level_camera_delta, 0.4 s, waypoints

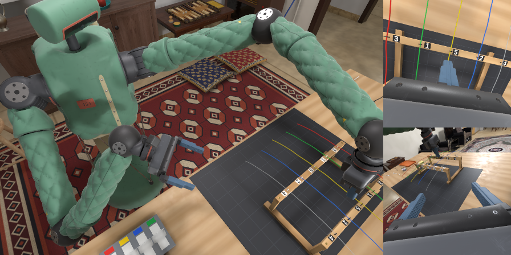R 3 551 318, 92 31 -23, -24 0 -97, 110. L 451 606 262, 14 97 -20, -81 0 -59, 0. Camera 1586, -1 76 65, 100 1 0

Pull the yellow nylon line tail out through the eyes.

R499499500500500500500 L508499489500500500500
